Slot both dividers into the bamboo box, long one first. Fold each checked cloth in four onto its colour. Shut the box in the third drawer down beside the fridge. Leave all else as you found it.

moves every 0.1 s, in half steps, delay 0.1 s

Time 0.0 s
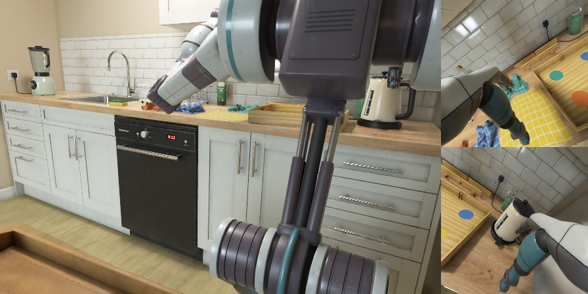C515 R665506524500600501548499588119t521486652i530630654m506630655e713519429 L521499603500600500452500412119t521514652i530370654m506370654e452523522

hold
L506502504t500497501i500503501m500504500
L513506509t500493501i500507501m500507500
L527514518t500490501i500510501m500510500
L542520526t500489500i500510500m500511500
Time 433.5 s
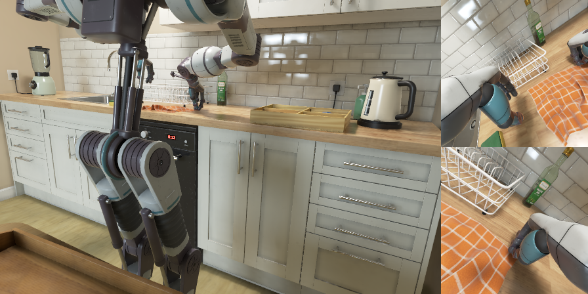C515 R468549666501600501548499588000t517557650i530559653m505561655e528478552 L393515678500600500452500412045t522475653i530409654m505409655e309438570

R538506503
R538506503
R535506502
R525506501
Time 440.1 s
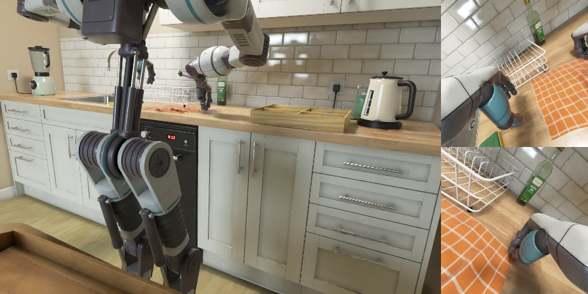C515 R478548666501600501548499588000t517557650i531559654m505562655e536478550 L395516679500600500452500412056t522480653i530403654m505404655e309438570

R470478473498500501500e505486502 L518528500500504500500
R460490462496500502500e503496501 L521528502500506500500
R453500452495500503500t504501500i499500499m501500498 L522532504500506500500
R449500449495500503500t504498501i500502500m501501499 L525530505500508500500
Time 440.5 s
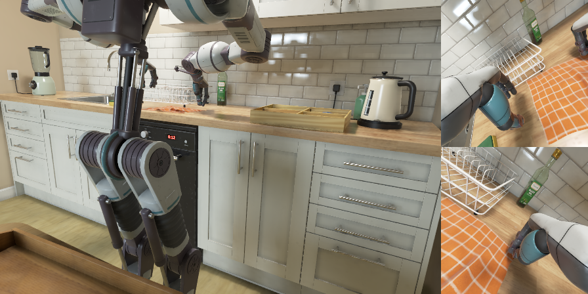C515 R472543660500600500548500588000t517557650i531558654m505562655e537475550 L398522679500600500450500414058t521481653i530403654m505403655e312438573

R449500449495500503500t503496501i500502500m500501499 L524528503500508500500
R449502448494500501500t502494501i501502500m500500499e492504502 L524528503502508499500
R449502448494500501500t502493502i501502501m499501500e490502503 L523530502500508500500
R449500452495500503500t502493501e489506501 L521528502500508500500
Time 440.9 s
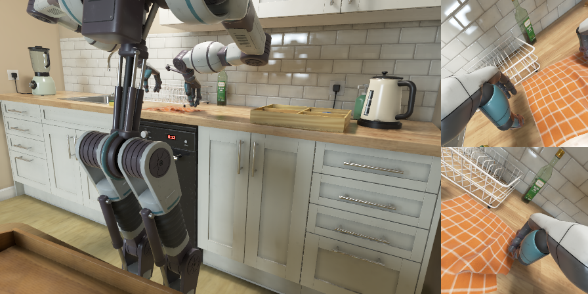C515 R461543649498600497548503588000t518556650i531562654m505564655e537477550 L404529680500600500445500417058t521481653i530403654m505403655e316438578

R455504456t501493502e489510501 L520528503500506500500
R463510463496500502500 L520524503500506500500
R473516473t502508497i499494497m501497498 L516520501
R482518482t503519493i498487494m501493497 L512516501502504499500
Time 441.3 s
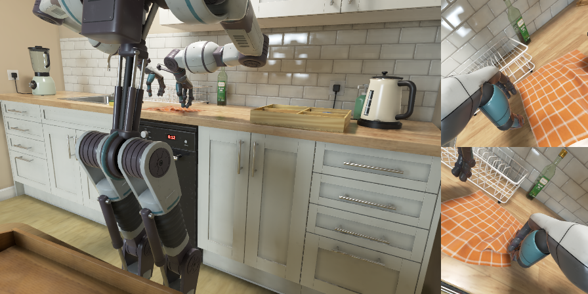C515 R452544639497600495548506588000t519550651i532564655m504565655e535479550 L408534680500600500440499420058t521481653i530403654m505403655e320439582

R490522489t504523490i498485492m501491495 L509514500502504499500
R494522492t503515495i499490496m501495498 L509512500500504500500
R495520494t502506498i498497499m501498499 L509510500
R495516496t501497501i497503501m501501500 L504508500
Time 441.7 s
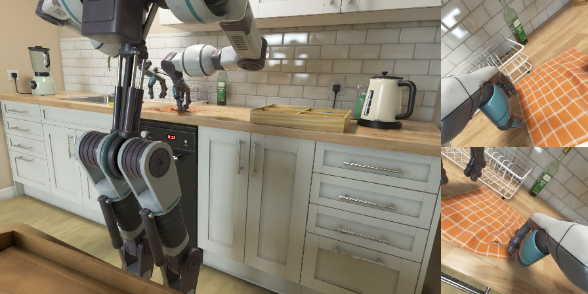C515 R449548636497600495548506588000t519557649i534559653m504562653e533482549 L411537680500600500438500421058t521481653i530403654m505403655e322439583

R498510496t501494502i498501501m501497500 L502504499
Rt503504499i498494498m501494499 L500502500500502500500
Rt504515495i498487495m501490497
Rt505521491i497484492m501490495
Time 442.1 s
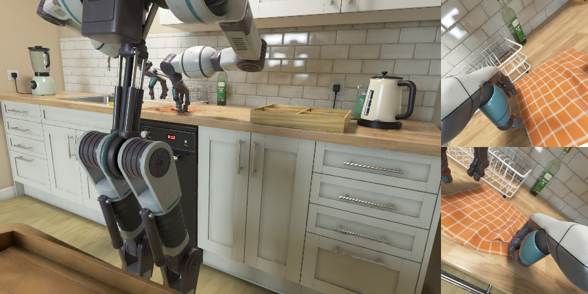C515 R448549635497600495548506588000t518553650i532561654m505562654e533483549 L411538680500600500437500422058t521481653i530403654m505403655e322440584

Ri497485493
Rt506520492
Rt508521492i501483492m503490495
Rm503490495
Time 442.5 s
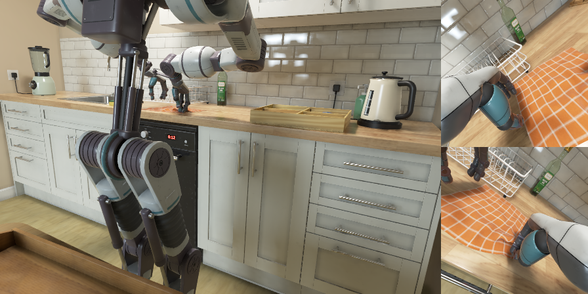C515 R448549635497600494548506588000t515554650i526561654m504561654e533483549 L411539680500600500437500422058t521481653i530403654m505403655e322440584

L503498501
hold
hold
hold
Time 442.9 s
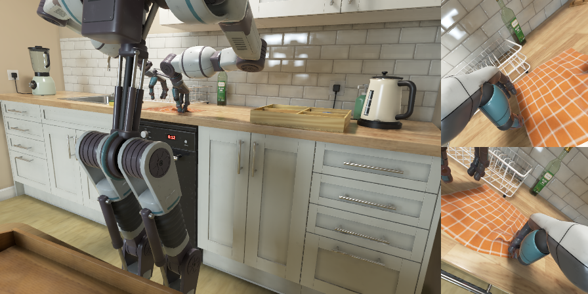C515 R448549635497600494548506588000t518556650i531560654m506562655e533483549 L412538680500600500437500422058t521481653i530403654m505403655e322440584

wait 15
R499508498
R499508494
R497508486
R496508479e507500496
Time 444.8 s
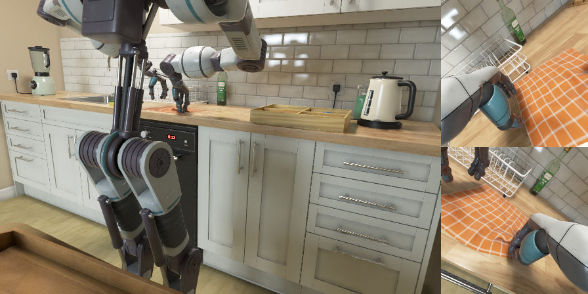C515 R448549634497600495548506588000t518556650i531560654m506562655e533483549 L412538680500600500437500422058t521481653i530403654m505403655e322440584

R497508472
R497508472
R496508471
R497508472
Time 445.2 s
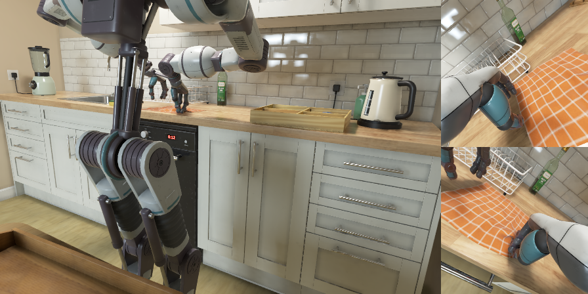C515 R447549629497600495548506588000t518556650i531560654m506562655e535484548 L412538680500600500437500422058t521481653i530403654m505403655e322440584

R497508472
R497508472
R494508471
R496508475
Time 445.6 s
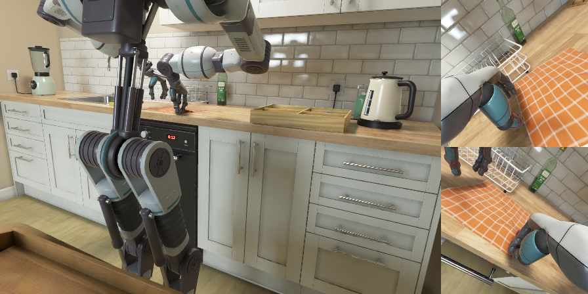C515 R447549623497600495548506588000t518556650i531560654m506562655e537485546 L412538680500600500437500422058t521481653i530403654m505403655e322440584

R497508481e506500499
R500508487497500499500
hold
hold
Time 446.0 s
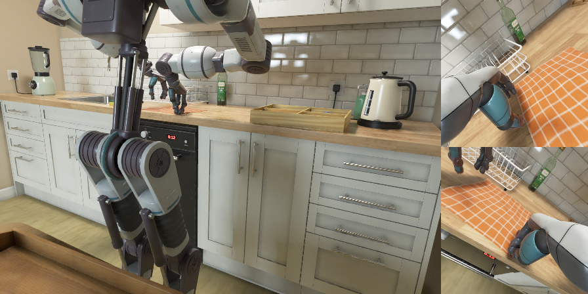C515 R446549620497600494548506588000t518556650i531560654m506562655e538485546 L412538680500600500437500422058t521481653i530403654m505403655e322440584

hold
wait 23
R499502498t506518492i498485493m501491495 L500502500500498500500
R500496500t504502499i499500499m500505500 L502504499
R504486503t504479503i499523502m499521501 L504506498500498500500
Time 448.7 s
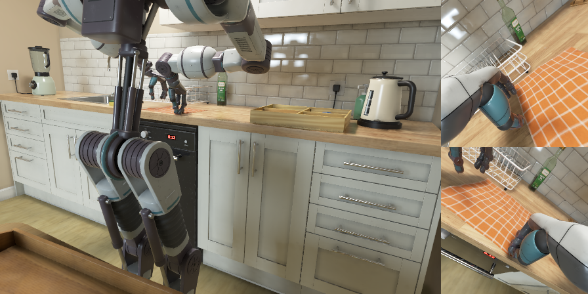C515 R446549620497600494548507588000t518556650i531561654m506564655e538485546 L412539680500600500438500422058t521481653i530403654m505403655e322440584

R505474506t503469504i500536502m499527500 L503508496500496500500
R506472508i501531501m500527500 L504508495
R508478512t500479501i499517499m500517499 L504510494500498500500e499510498
R514488518502502499500 L504510495500498500500
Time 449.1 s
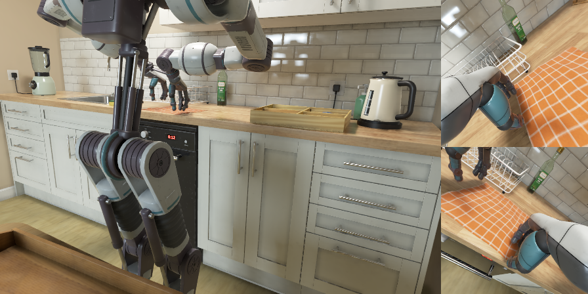C515 R447544621497600494548507588045t521528654i531594656m506592655e539483547 L413540679500600500439500420058t521481653i530403654m505403655e323440584

R517494525502504499500t500493499 L503508496
R518502527502504499500 L503508496
R521502528504504498500 L504508495
R521502528504504498500e504492503 L504506495
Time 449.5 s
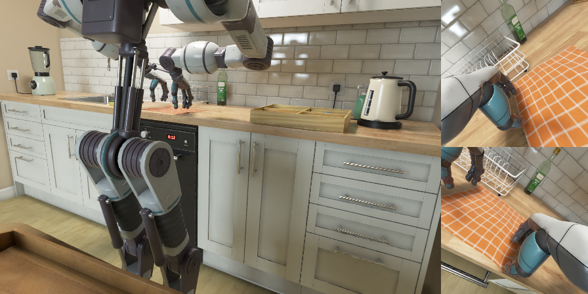C515 R451543627498600495550505586058t521519653i530597655m506597655e539481547 L413541678500600500440500420058t521481653i530403654m505403655e322441584

R520502526504502498500e502490504 L503506496
R521500528504502498500e502494504 L503508496
R521500528504504498500e501496502 L502508495
R521502528504504498500e499496503 L502508495
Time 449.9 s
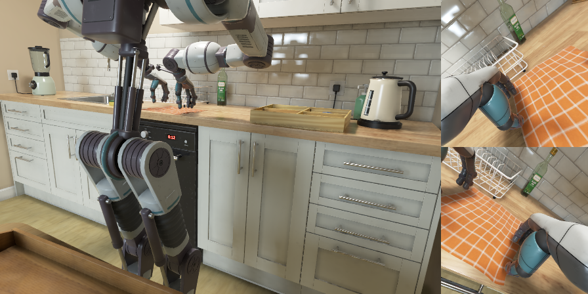C515 R456543633499600498552502585058t521518653i530597655m506597655e539480547 L414543677500600500440500420058t521481653i530403654m505403655e323442584

R519500528504504498500 L503506496
R518502527504504498500 L503508496
R518504522 L503508496
R514500518502502499500 L504504498
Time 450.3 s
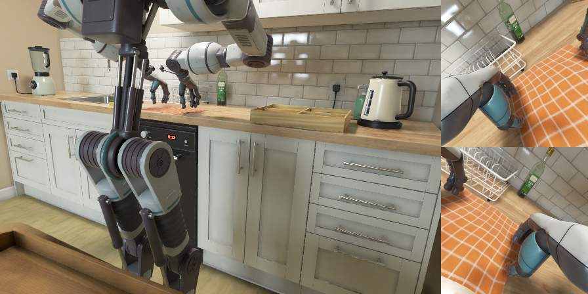C515 R460543639500600500555500584058t521518653i530597655m506597655e539479548 L414544676500600500440500420058t521481653i530403654m505403655e323442584

R508500512502502499500 L502502499
R503502505
L499502498
hold
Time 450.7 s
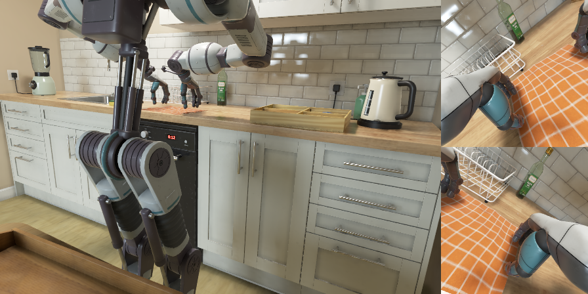C515 R461543641501600500555499583058t521518653i530597655m506597655e538479548 L415545676500600500440500420058t521481653i530403654m505403655e323442584

L500500500
hold
R500504500 L500504500
R500508500 L500508500
R501516502 L499516498
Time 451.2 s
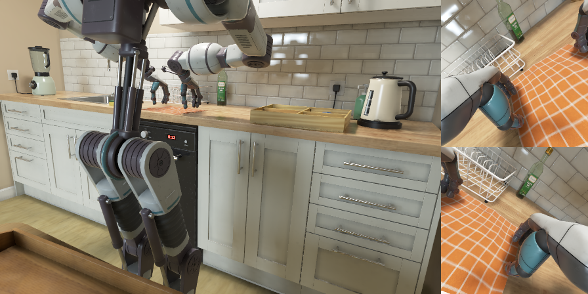C515 R461544641501600501555499583058t521518653i530597655m506597655e539479548 L415545676500600500440500420058t521481653i530403654m505403655e323443584

R502522504 L497520499
R502524504e497506499 L498524501
R501522502e497504499 L500524500
R499518503 L499518498
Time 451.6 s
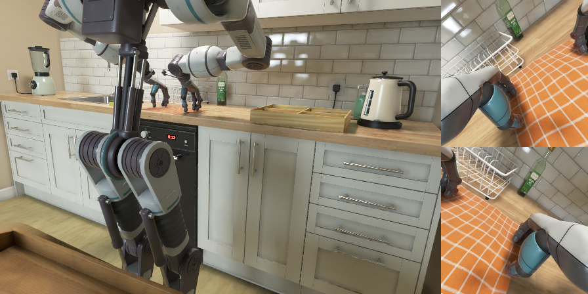C515 R462548642501600501555499583058t521518653i530597655m506597655e538481548 L414549676500600500440500420058t521481653i530403654m505403655e324444585

R501514502 L499510498
L497508499
L498508501
Rt501501501
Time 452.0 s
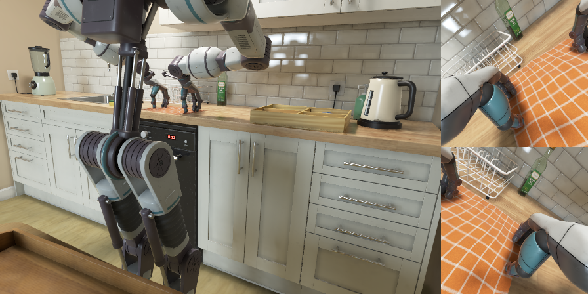C515 R461549642500600501555499583058t521518653i530597655m506597654e537481548 L414551676500600501440501420058t522481653i530402654m505403654e324444585

Li500501500m501499500
Rt501503500i500498499m500498500 Lt500497500i500502500m501501500
Rt501505500i500495500m500495500 Lt500494500i500505500m500504500
Ri500495500
Ri500496500m500495500 Li500505500m500504500
Rt501505500i500495500m500495500 Lt500495500i500505500m500504500
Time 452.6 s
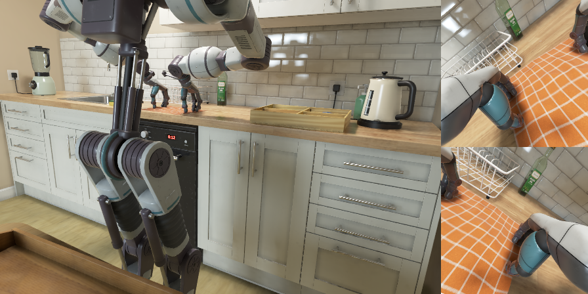C515 R461549641500600500555500583052t521520653i530592655m506593654e537482548 L414551676500600500440500420052t521479653i530406654m506407654e324444585

Ri500495500 Lm500504500
Rt501505500i500496500m500496500 Li500505500m500504500
Rt501505500i500495500m500496500 Lt500495500i500505500m500504500
Rt501506500i500495500m500496500 Lt500495500m500504501
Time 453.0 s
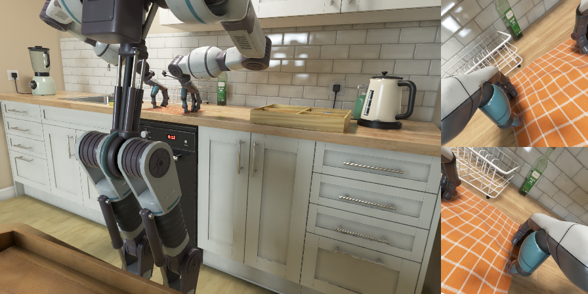C515 R461549642500600500555500583046t521521653i530587655m506589654e537482548 L414551676500600500440500420047t521477653i530410654m506411654e324444585

Ri500495500m500496500 Lt500494500i500505500m500504501
Rt501506500i500495500m500496500 Lt500493499i500505500m500505500
Rt500506500i500495500m500496500 Li500505500m500505500
Rt500507500i500495500m500496500 Lt500493499i500505500m500505500
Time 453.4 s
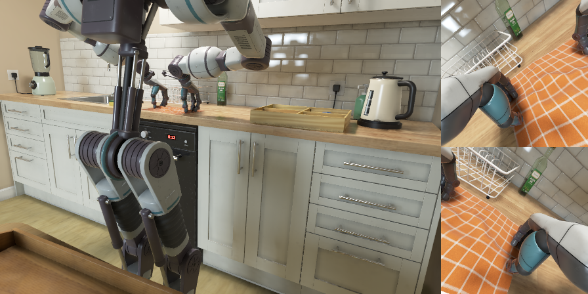C515 R461549641500600500555500583038t521524653i530581655m506583654e537482548 L414550676500600500440500420040t521476654i530415655m506416655e324444585

Rt501507500i500495500m500496500 Lt500496500i500505500m500505500
Rt501507499i500495500m500496500 Lt500497500i500505500m500505500
Rt501502499i500495500m500496500 Lt500496500i500505500m500505500
Ri500495500m500496500 Lt500496500i500505500m500505500
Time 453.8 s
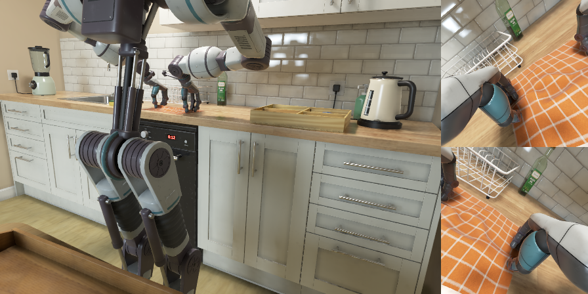C515 R461549642500600500555500583028t521529654i530575655m506578654e537482548 L415550676500600501440501420027t522469653i530421655m506423654e324444585

Ri500495500m500496500 Lt500495500i500505500m500505500
Ri500494499m500495500 Lt500495500i500505500m500505500
Ri500494499m500495500 Lt500495500i500505500m500505500
Ri500494500m500495500 Lt500495500i500505500m500505500
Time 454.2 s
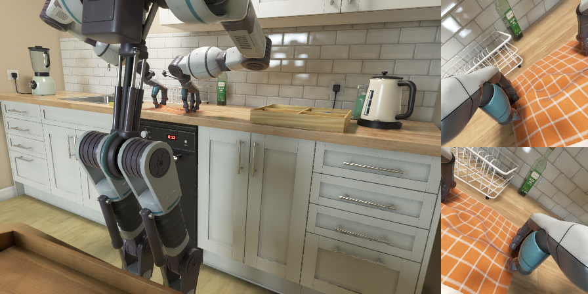C515 R462549642500600501555499583022t521529653i530570655m506573654e537482548 L415550676500600500440501420016t522464653i530426655m506429654e324444585

Rt500500501m500495500 Lt500495500i500505500m500505500
Ri500495500m500495500 Lt500494500i500506500m500505500
Ri500496499m500495500 Lt500494500i500506500m500505500
R500512500m500495500 Lt500493500i500506500m500505500
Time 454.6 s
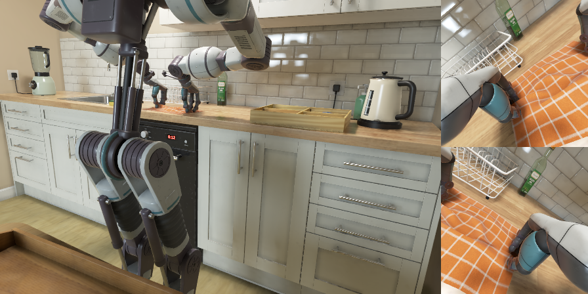C515 R462549642500600501555499583015t521530653i530564655m506567655e537482548 L414550676500600500440500420006t522461654i530433655m506435655e324444585

Rm500495500 Lt500492499i500505499m500503500
Rt501513498i500495498m500498498 Lt500491499
Rt502524494i499488495m501495496 Lt500494498i500503499
Rt503532490i499483492m501493495 Lt501483495i499508497m500505497
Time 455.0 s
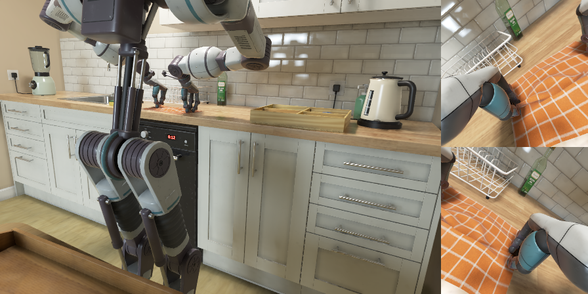C515 R461549642500600500555500583003t521536652i529558653m506562653e537482548 L414550676500600500440500420000t521459655i530438655m506438655e324444585

Rt503525492i499485493 Lt502473491i499515494m501508496
Lt503465487i499519491m501510494
Rt503524492m500496499
Rt503525492m500495499
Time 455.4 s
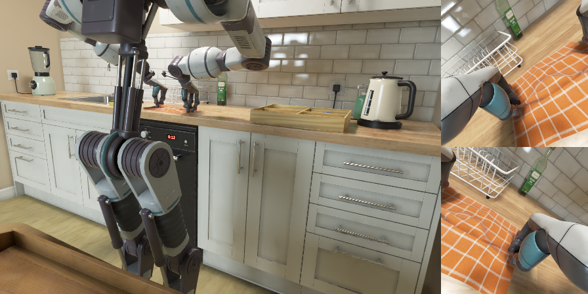C515 R461550642500600501555499583000t521541652i530557653m506558651e537482548 L414550676500600500440500420000t522458654i530439654m506441654e324444585

hold
Rt503525491m501495498
Rt503526491m501495498
hold
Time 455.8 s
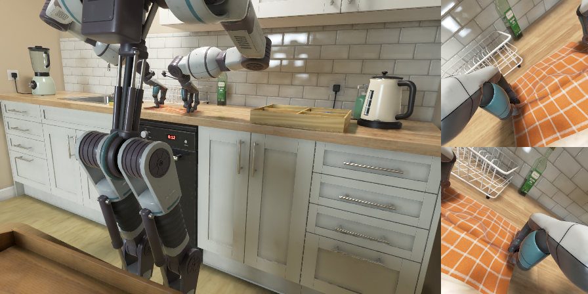C515 R461550642500600501555499583000t522542652i531558653m506557652e537482548 L414550676500600500440500420000t521456654i529437655m506441653e324444585

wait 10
R502508504 L498508501
R504500503 L498502501
R504490503 L497490499500498500500
R505468502500498500500 L497470495500496500500
